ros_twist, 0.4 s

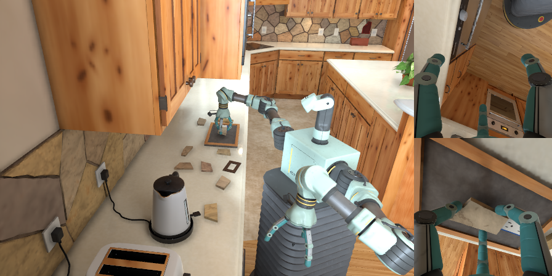R 119 -770 54, 0 0 -100, -58 -81 0, 65, tips 0 -51 146, 29 17 146, -32 18 146. L 363 319 148, 17 5 -98, -89 -42 -18, 142, tips 0 82 147, 71 -41 147, -71 -41 147. Base. Camera 901 911 891, -33 -83 -44, -93 37 1

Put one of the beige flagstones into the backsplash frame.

right_twist: {linear: {x: 0.003, y: 0.003, z: -0.006}, angular: {x: 0.00, y: 0.00, z: 0.00}}
right_gripper: {position: 0.051}
right_thumb: {thumb_x: 0.000, thumb_y: 0.000, thumb_z: 0.000}
right_index: {index_x: 0.000, index_y: 0.000, index_z: 0.000}
right_middle: {middle_x: 0.000, middle_y: 0.000, middle_z: 0.000}
left_twist: {linear: {x: 0.000, y: 0.000, z: 0.000}, angular: {x: 0.00, y: 0.00, z: 0.00}}
left_gripper: {position: 0.142}
left_thumb: {thumb_x: 0.000, thumb_y: 0.000, thumb_z: 0.000}
left_index: {index_x: 0.000, index_y: 0.000, index_z: 0.000}
left_middle: {middle_x: 0.000, middle_y: 0.000, middle_z: 0.000}
cmd_vel: {linear: {x: 0.000, y: 0.000}, angular: {z: 0.000}}
